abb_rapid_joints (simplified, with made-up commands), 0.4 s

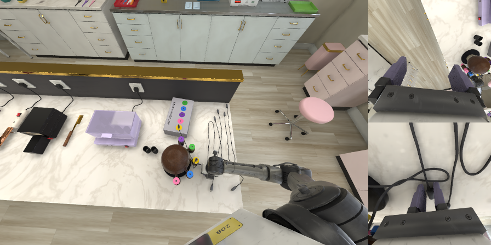R joints -7 40 -49 121 26 -81 -89, 205 -177 17, -6 12 -99, -59 -81 -7, 19. L joints 32 113 -27 128 109 -84 51, 299 470 480, 0 0 -100, 42 -91 0, 94. Torso joints 573. Base. Head -26 64. Camera 216 -27 821, 40 -19 -90, -44 -90 0
T_ROB_R: MoveAbsJ [-6.6,40.1,-48.9,120.5,26.1,-80.6,-89.1], v10, fine, tool0;
T_ROB_R: g_MoveTo 19.4;
T_ROB_L: MoveAbsJ [32.0,112.6,-26.8,128.2,109.4,-83.6,51.0], v10, fine, tool0;
T_ROB_L: g_MoveTo 94.0;
Set_torso [573.4];
Set_base [0.0,0.0,0.0];
Set_head [-25.9,63.9];

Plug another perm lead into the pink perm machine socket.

T_ROB_R: MoveAbsJ [-6.4,40.0,-48.8,119.9,26.3,-80.3,-89.4], v10, fine, tool0;
T_ROB_R: g_MoveTo 2.1;
T_ROB_L: MoveAbsJ [32.0,112.6,-26.6,128.1,109.4,-83.8,50.9], v10, fine, tool0;
Set_base [-0.1,-0.1,0.0];
